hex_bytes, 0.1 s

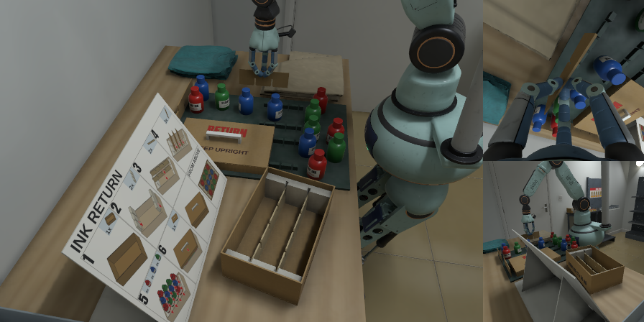R 63 615 1048, 0 100 0, -17 0 -98, 2, tips 0 -9 147, 7 5 147, -7 6 147. Base. Camera 732, -1 69 72, 100 1 0

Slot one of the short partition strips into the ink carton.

83B8EC738800800800FFF800800800800800800800800800800800800
